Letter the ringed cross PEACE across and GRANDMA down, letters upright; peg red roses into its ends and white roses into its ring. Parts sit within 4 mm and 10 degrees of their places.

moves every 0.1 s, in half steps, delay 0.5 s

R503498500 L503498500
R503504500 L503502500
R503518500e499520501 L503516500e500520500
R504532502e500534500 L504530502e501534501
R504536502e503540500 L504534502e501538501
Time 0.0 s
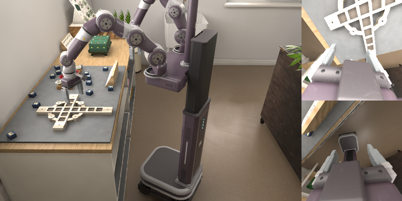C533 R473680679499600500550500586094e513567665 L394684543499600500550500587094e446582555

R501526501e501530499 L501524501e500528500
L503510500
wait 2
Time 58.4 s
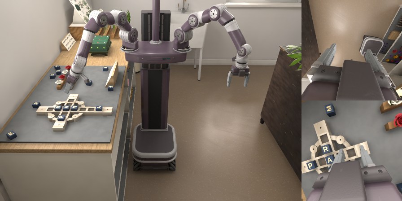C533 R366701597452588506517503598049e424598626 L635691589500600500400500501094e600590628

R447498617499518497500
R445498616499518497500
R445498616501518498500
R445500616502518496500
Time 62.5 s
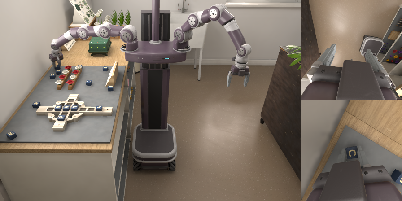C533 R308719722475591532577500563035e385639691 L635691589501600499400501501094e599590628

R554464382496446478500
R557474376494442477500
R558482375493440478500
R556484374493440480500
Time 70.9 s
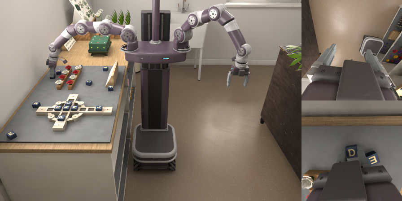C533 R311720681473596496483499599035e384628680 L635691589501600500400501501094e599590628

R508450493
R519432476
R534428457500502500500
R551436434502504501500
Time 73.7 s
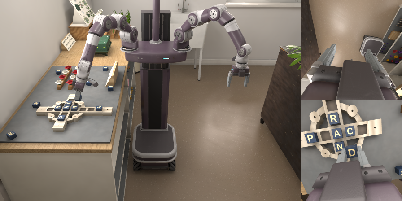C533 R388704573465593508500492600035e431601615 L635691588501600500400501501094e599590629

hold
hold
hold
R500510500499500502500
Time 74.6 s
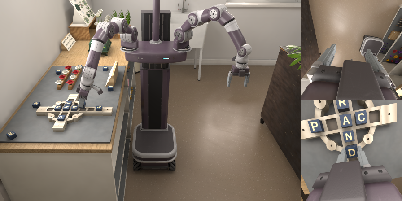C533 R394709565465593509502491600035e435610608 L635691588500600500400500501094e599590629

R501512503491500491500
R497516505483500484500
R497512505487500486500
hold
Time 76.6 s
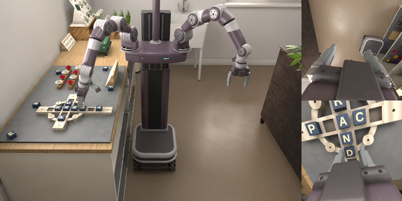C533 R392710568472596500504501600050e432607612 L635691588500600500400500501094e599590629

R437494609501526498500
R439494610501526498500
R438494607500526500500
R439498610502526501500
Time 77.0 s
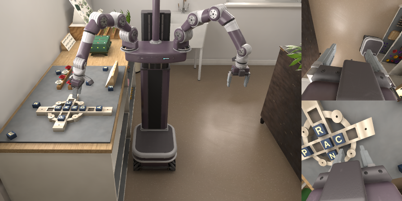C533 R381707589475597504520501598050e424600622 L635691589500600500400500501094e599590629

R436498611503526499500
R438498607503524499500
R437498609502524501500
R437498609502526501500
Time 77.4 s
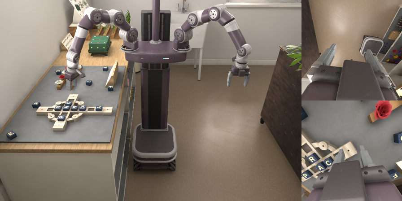C533 R367705612478597508539502592050e415596633 L635691589500600500400500501094e599590629

R437498609502526501500
R437498609502526501500
R437498609504526502500
R437500609504524502500
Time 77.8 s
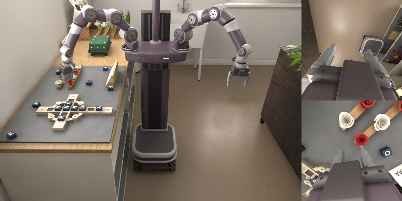C533 R354705635480597512555500584050e407596646 L635691589500600500400500501094e599590628

R434500610504524502500
R436500611504526502500
R437500609503526504500
R442508600503524504500
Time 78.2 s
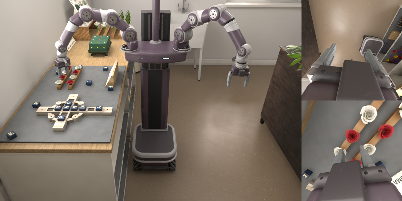C533 R341705658483597516570500572050e399599658 L635691589500600500400500501094e599590628

R447518590504520505500
R461530563504514502500
R477534538504508502500
R491526518
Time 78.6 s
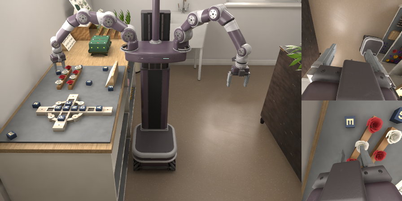C533 R328705681486597521582499557050e392607670 L635691589500600500400500501094e599590628

R497514505501502503500
R500504500
hold
hold
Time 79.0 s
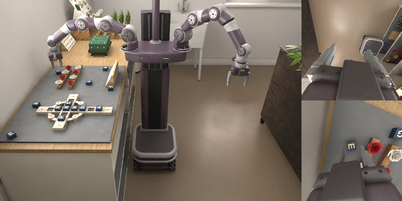C533 R318710698489596524589499546050e386620680 L635691589500600499400500501094e599590628

hold
hold
R503500499
hold
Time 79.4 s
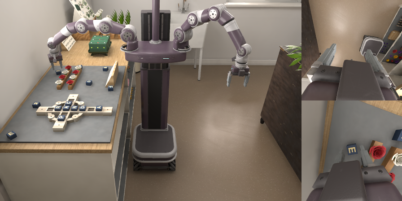C533 R317713699488596525589500545050e385625680 L635691589501600500400501501094e599590628

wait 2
R503512499
R503526499
R501530498
R500526500
R502518501
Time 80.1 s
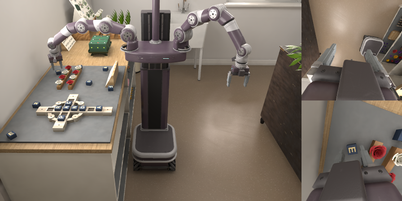C533 R317713699488596525589500545050e385625680 L635691589501600500400501501094e599590628

R501506503500500500460
R502498501500500500460
R502498501500500500465
hold
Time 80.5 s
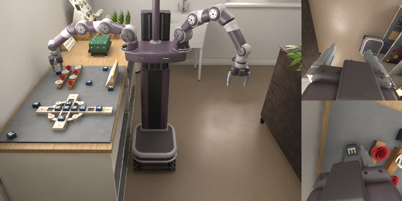C533 R317718699488596525589500545050e385629680 L635691589501600500400501501094e599590628

hold
hold
R502492501
R503470499
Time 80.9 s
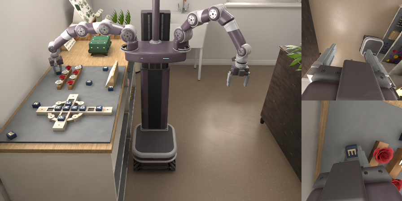C533 R317720699488596525589499545035e384631680 L635691589501600500400501501094e599590628

R506446494500496500500
R512426477498484495500
R524418456498472490500
R539432428497454485500
R549456404494436481500
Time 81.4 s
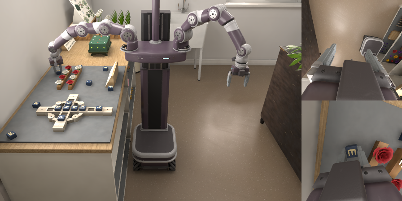C533 R317720699488596525589499545035e384631680 L635691589501600500400501501094e599590628

R555478389493424478500
R560494385493420478500
R561500383491418479500
R562500381489418483500
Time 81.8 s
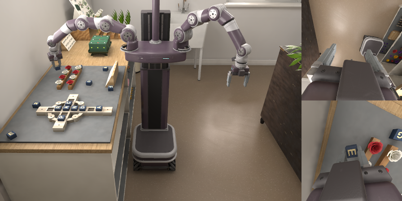C533 R320706694488597523584497555035e387617678 L635691589501600499400501501094e599590628

R563498379488416484500
R562500381487416486500
R559500382487416491500
R560500380486416492500
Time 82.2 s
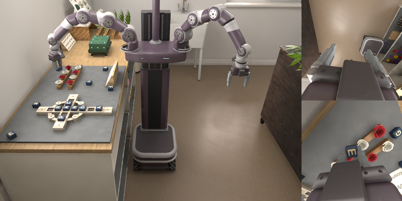C533 R331701671491599515544490589035e392605668 L635691589501600500400501501094e599590628

R562500381485416494500
R562504381482416495500
R559504382481418497500
R558506384482418499500
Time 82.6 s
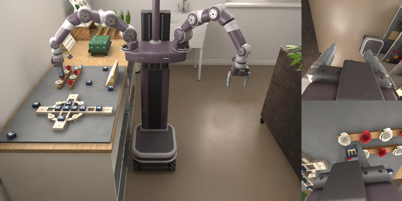C533 R343701646497600504484495599035e397600657 L635691589501600500400501501094e599590628

R558512388480420503500
R553518397482426504500
R541522420485442503500
R529526445489462503500e501522469 Le500502500
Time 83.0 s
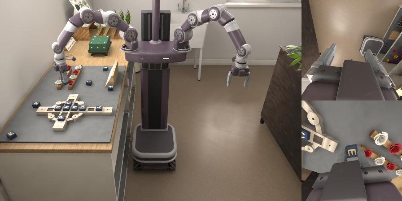C533 R356701620501600494430505571035e402599646 L635691588501600500400501501094e599590628

R515522472492480502500
R505514491
hold
hold
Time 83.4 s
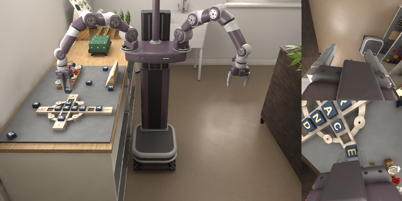C533 R367704596506599485402509520035e407602636 L635691588501600500400501501094e599590628

hold
R500512504 Le496508503
R498524508499500502500
R498524508
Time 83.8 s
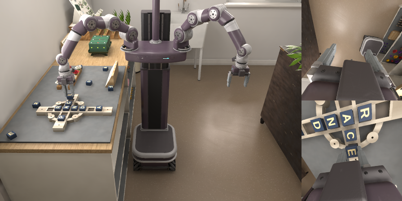C533 R371709588508598481400508502035e407606631 L635691588501600500400501501094e599590629

R496512503
R498510499
R497506496497500501500
R500510500488500509500
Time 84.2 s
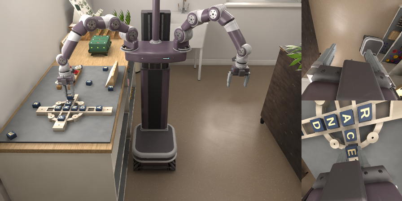C533 R371710589508598480400508502035e407607632 L635691588501600499400501501094e599591629

R503514504482500517500
R504510505489500512500
hold
R503504504
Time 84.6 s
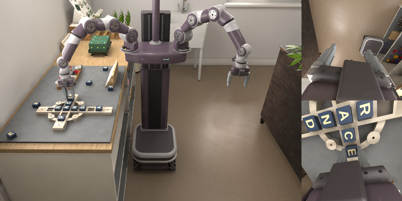C533 R370714589507598480400507502035e406610631 L635691589501600500400501501094e599591629

hold
R501504503500500500515
hold
hold
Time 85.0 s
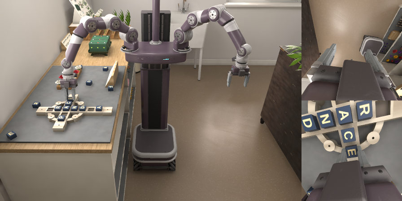C533 R370716589499596471400499501035e407608633 L635691589500600500400500501094e599591629

R501498503
R501494503
R502476505
R501458512
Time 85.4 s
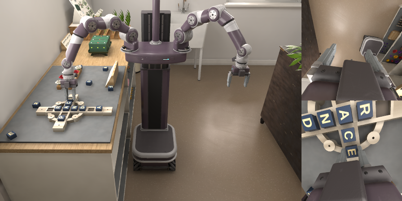C533 R370716589498596472400499501050e407608633 L635691589500600500400500501094e599591629

R496454537501500498500
R493460564503498499500
R491470593507496499500
R489476614509496500500
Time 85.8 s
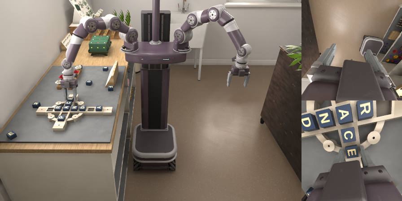C533 R370717589499596472400499501050e407608633 L635691588500600500400500501094e599591629

R485482626509498500500
R485488630509498500500
R486492631509496500500
R486494631509496500500
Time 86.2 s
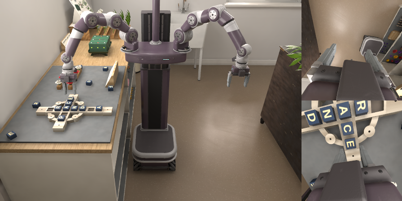C533 R370708596499596473400499501050e408601638 L635691588500600500400500501094e599591629

R484496632510496498500
R485498633510496498500
R486500631509498500500
R486500631509498500500
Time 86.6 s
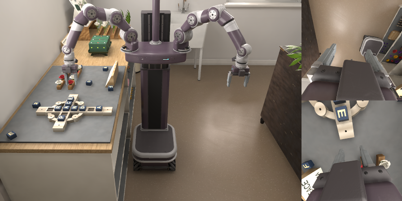C533 R367704622499598478400498499050e407594652 L635691589500600500400500501094e599591629

R485500630511496501500
R484500632511496501500
R485500633510496498500
R485500630510496498500
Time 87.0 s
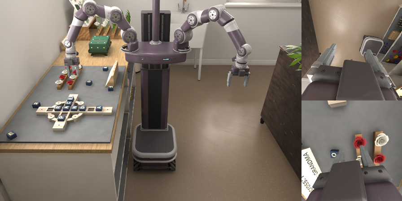C533 R363703649500599484400499496050e405592666 L635691589500600500400500501094e599591629

R485504630511498501500
R485510630511498501500
R486518624509496500500
R486528611509496500500
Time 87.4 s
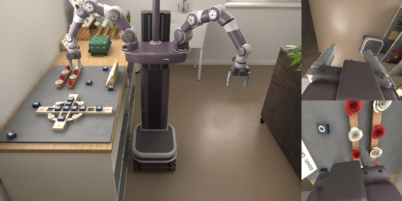C533 R360703677499599489400499493050e404592680 L635691589500600500400500501094e599591629

R490538581
R494542549506498501500
R498532521
R499516506
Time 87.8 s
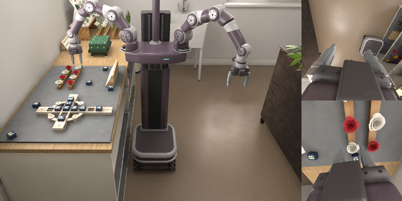C533 R357704704500600495400499491050e402596694 L635691589500600499400500501094e599591629

R502506501
R503502499
hold
hold
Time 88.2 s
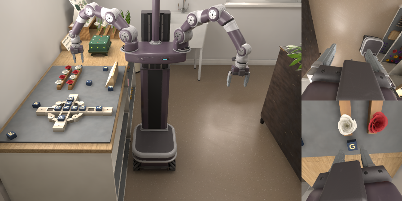C533 R355712722500600499401500489050e400605703 L635691589500600499400500501094e599591629

hold
R499514497
R498530495
R498534495
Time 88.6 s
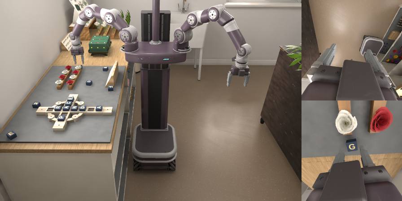C533 R355714723500600500401500489050e399607703 L635691589500600499400500501094e599591629

R499528497
R500516500
R502506501500500500460
R502500501500500500460
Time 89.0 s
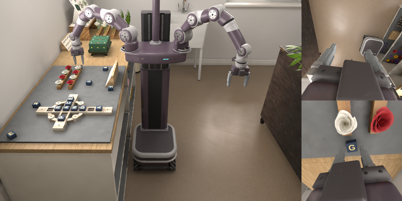C533 R355716723500600500401500489050e399608703 L635691589500600499400500501094e599591629

R500498500500500500465
hold
hold
hold
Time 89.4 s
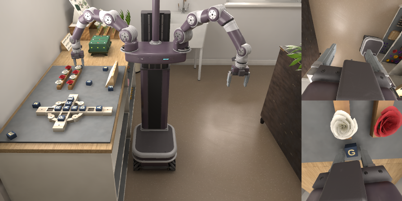C533 R355721722500600500401500489049e397612704 L635691589501600499400501501094e599591629

R503492499
R501472498500502500500
R499446493500504500500
R498424478500512500500
R497414460502524501500
R495420434501538503500
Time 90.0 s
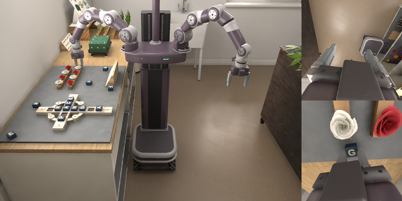C533 R355721722500600500401500489035e397613704 L635691589501600499400501501094e599591629

R491434411501552503500
R488454391501564503500
R486472379500570504500
R485488372499574506500
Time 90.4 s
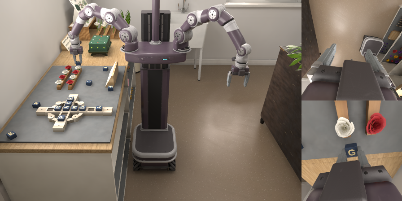C533 R354709719499600501400499496035e399605701 L635691589501600499400501501094e599591629

R486496370499576506500
R488500371499578506500
R487504373498576508500
R487508377497572510500
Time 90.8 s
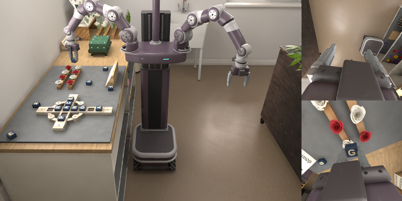C533 R352697699497600503407496535035e403593689 L635691589501600499400501501094e599591629

R488512387497566510500
R492518414496552507500
R494522443495536504500
R498516470496520503500
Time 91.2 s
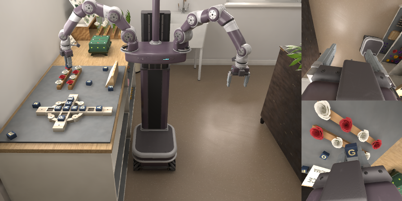C533 R348696672494600506440492580035e403592674 L635691589501600500400501501094e599591629

hold
hold
hold
R501498503
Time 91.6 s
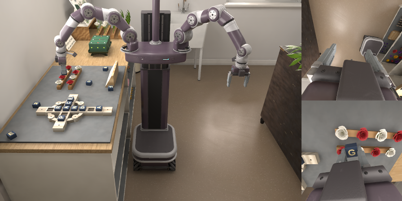C533 R346699650491599507479491597035e402596660 L635691588501600500400501501094e599591629

hold
R498498504
hold
hold
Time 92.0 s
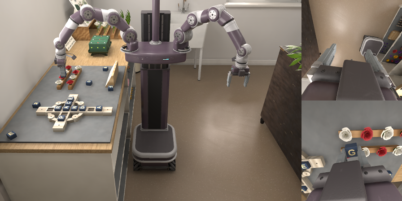C533 R346700648491599507485492598035e401598658 L635691589501600500400501501094e599591629

hold
B502500500
B508501498
B516502496
B525504494
B534505493
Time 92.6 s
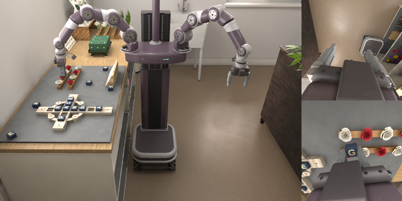C533 R345700648491599507485492598035e401598658 L635691589501600500400501501094e599591629

B542506491
B548506489
B554507488
B559507487
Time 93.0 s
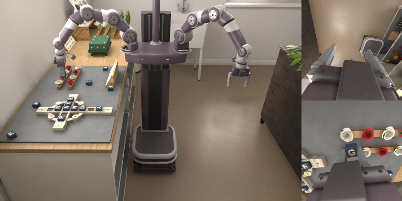C533 R346700646491599506485492599035e401598655 L635690584501600499400501502094e599591625

B563508486
B567508485
B569508484
B569508484
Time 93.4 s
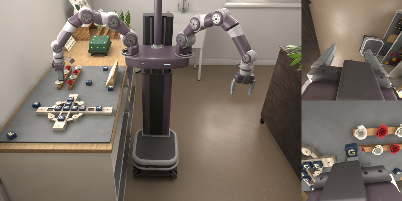C533 R347700631491599507488492599035e402598641 L634691561500600499400500505094e599591606

B568509485
B567509485
B564508485
B559507487
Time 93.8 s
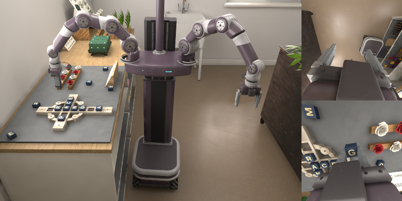C533 R347700611491599507492492599035e403598619 L631691528500600499400500509094e598591576

B554507488
B548506489
B541505490
B534505492
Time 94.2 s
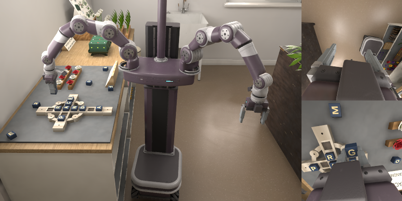C533 R347700589492599508497492600035e403598595 L626691493500600500401500514094e596591542

B526504494
B517502497
B508501499
hold
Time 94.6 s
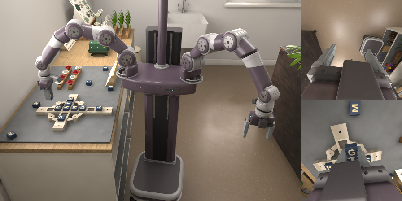C533 R345700572492599508500492600035e402598575 L622691467500600500401500517094e593591516

hold
hold
hold
hold
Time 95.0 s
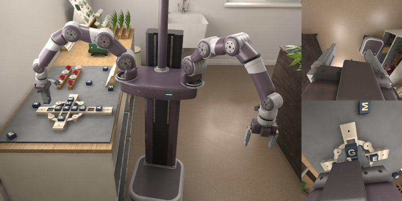C533 R345700564492599509502492600035e401598566 L620691455500600500402500518094e591591503

hold
hold
hold
R503514505
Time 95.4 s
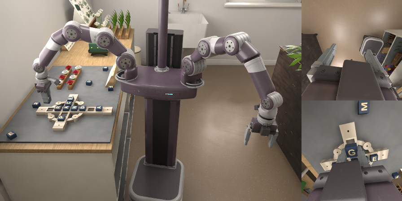C533 R345700565492599508502492600035e401598565 L620691456500600499402501518094e591591502

R504530506
R503536505
R501536503
R501524503
